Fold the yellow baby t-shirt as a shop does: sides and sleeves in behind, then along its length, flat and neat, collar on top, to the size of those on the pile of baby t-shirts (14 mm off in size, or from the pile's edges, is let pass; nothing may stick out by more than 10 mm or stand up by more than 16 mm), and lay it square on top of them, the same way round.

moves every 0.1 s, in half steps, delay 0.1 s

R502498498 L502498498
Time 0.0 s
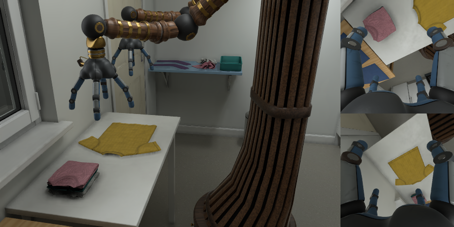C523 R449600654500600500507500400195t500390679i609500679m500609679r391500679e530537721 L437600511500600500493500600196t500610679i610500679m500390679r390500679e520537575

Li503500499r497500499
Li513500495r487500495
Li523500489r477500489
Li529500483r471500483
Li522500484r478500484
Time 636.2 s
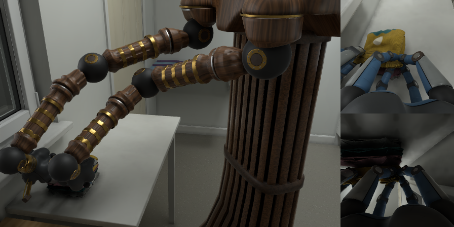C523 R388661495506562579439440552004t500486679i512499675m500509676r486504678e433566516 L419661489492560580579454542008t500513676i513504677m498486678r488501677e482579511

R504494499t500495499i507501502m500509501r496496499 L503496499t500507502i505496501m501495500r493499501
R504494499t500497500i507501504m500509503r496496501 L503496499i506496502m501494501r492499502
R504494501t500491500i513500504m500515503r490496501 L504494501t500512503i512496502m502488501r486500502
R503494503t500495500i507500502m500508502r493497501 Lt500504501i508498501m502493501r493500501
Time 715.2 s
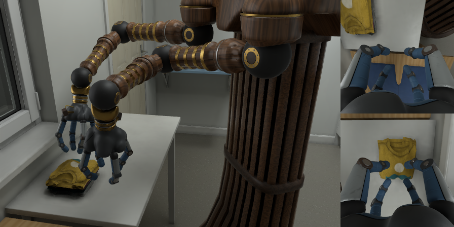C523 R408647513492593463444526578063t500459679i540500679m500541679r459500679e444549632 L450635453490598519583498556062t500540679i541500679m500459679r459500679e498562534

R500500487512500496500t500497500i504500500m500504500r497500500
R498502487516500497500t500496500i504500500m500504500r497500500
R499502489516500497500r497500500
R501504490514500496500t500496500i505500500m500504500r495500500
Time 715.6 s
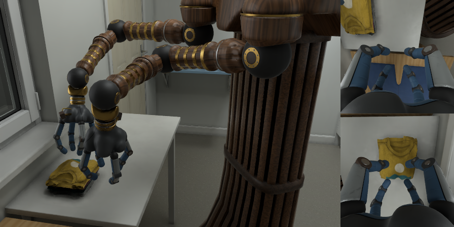C523 R407648511495596471444521580070t500455679i544500679m500545679r456500679e439546626 L450635453490598519583498556062t500540679i541500679m500459679r459500679e498562534

R501506492514500496500
R501506492516500497500t500495500i505500500m500505500r495500500
R501506490516500497500t500497500m500503500r497500500
R501508490515500494500t500495500i505500500m500506500r495500500e476490454
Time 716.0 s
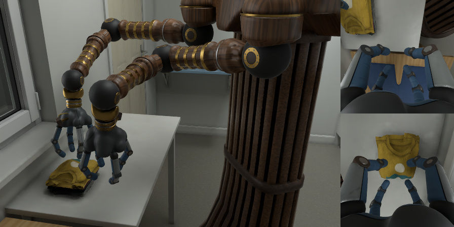C523 R407650510498598482445514582079t500450679i549500679m500549679r451500679e434544617 L450635453490598519583498556062t500540679i541500679m500459679r459500679e499562535

R501510492515500494500t500497500i503500500m500503500r497500500
R500510494514500496500t500494500i506500500m500506500r494500500
R502512494514500496500t500498500i503500500m500503500r497500500
R502512494516498497500t500495500i505500500m500506500r495500500
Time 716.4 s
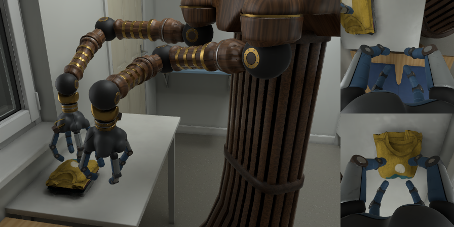C523 R407652509501600492445507583089t500445679i554500679m500554679r446500679e429542608 L450635453490598519583498556062t500540679i541500679m500459679r459500679e499562535

R502512494513500498500
R502514494507500498500
R503518497
R503520499
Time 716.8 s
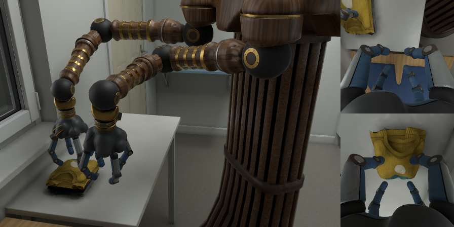C523 R407655508504600501445501584099t500440679i559500679m500560679r441500679e426543600 L450635452490598519583498556062t500540679i541500679m500459679r459500679e499562535

R503522499
R503522499
R501520498e498512493
R501516496e498508493
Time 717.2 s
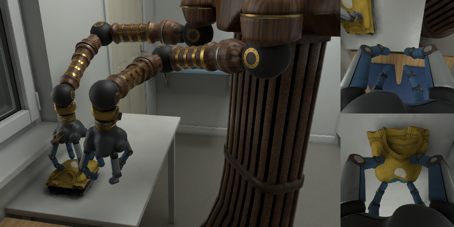C523 R407660508504600501445501583100t500440679i559500679m500560679r441500679e426547599 L450635453490598519583498556062t500540679i541500679m500459679r459500679e499562535

R502510494
R504506495
hold
R501498496
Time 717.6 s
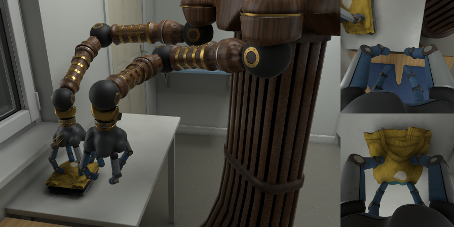C523 R407663507504600501445501583100t500440679i559500679m500560679r441500679e426548598 L450635453490598519583498556062t500540679i541500679m500459679r459500679e499562535

R500498494
R503498492
R503498492
R503498492
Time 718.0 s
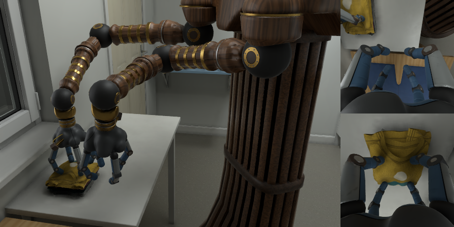C523 R406663507504600501445501583100t500440679i559500679m500560679r441500679e425548597 L450635453490598519583498556062t500540679i541500679m500459679r459500679e499562535

R500498494
R500498494
R503498492
R503498491
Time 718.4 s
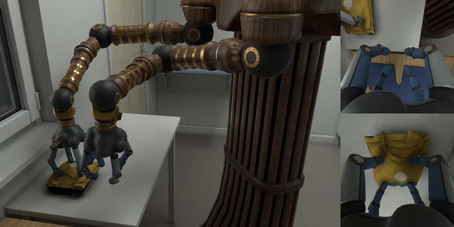C523 R406663505504600501445501583100t500440679i559500679m500560679r441500679e425548596 L450635453490598519583498556062t500540679i541500679m500459679r459500679e499562535

R501498490
R501500490
R503500491
hold
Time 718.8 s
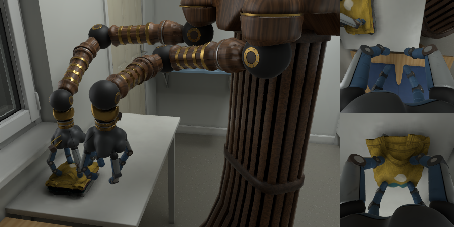C523 R406664503504600501445501583100t500440679i559500679m500560679r441500679e425549595 L450635453490598519583498556062t500540679i541500679m500459679r459500679e499562535

hold
hold
hold
R503504499497500503500
R503510499492500504500
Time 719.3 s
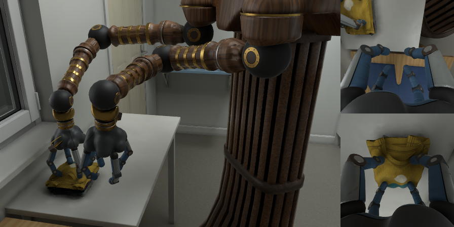C523 R406664503503600501445501583100t500440679i559500679m500560679r441500679e425549594 L450635453490598519583498556062t500540679i541500679m500459679r459500679e499562535

R504512501489500502500
R503512503488500504500
R501510503486500504500i501500499r499499500e511514529
R502508501487500502500t500498499i503499499m500502499r497499500
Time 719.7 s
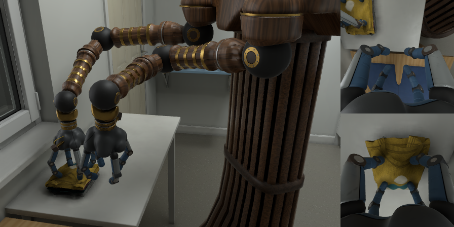C523 R406666503501600493445507583100t500440679i559500679m500560679r441500679e426552600 L451635453490598519583498556062t500540679i541500679m500459679r459500679e499562535

Rt500497499i504499499r496499500
Ri504499500m500503500
R501502496502500501500t500497500i506500500m500506500r494500500
R502502494i506500501m500507501r494500501
